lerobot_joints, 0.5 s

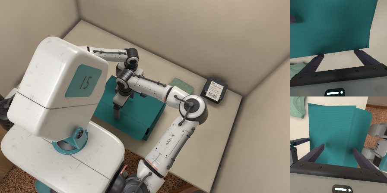R joints 109 11 -112 103 104 -69 -4, 389 -3 163, 2 0 -100, -100 0 -2, 120. L joints 84 10 -101 59 90 -76 50, 565 67 65, 1 0 -100, 0 100 0, 128. Torso joints 405. Base. Camera -39 -230 1179, 46 14 -88, 48 -87 11
{"right_j1.pos": 109.2, "right_j2.pos": 11.2, "right_j3.pos": -111.8, "right_j4.pos": 103.2, "right_j5.pos": 104.4, "right_j6.pos": -69.0, "right_j7.pos": -4.1, "right_grip.pos": 94, "left_j1.pos": 83.7, "left_j2.pos": 10.0, "left_j3.pos": -100.5, "left_j4.pos": 58.9, "left_j5.pos": 90.1, "left_j6.pos": -76.4, "left_j7.pos": 49.7, "left_grip.pos": 100, "t1.pos": 404.9, "forward.pos": 0.0, "left.pos": 0.0, "turn_left.pos": 0.0}

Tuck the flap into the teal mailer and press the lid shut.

{"right_j1.pos": 108.6, "right_j2.pos": 11.5, "right_j3.pos": -111.4, "right_j4.pos": 103.4, "right_j5.pos": 105.3, "right_j6.pos": -69.2, "right_j7.pos": -4.3, "right_grip.pos": 100, "left_j1.pos": 83.6, "left_j2.pos": 10.0, "left_j3.pos": -100.5, "left_j4.pos": 59.0, "left_j5.pos": 90.4, "left_j6.pos": -76.8, "left_j7.pos": 49.3, "left_grip.pos": 100, "t1.pos": 404.9, "forward.pos": -0.1, "left.pos": 0.0, "turn_left.pos": 0.0}
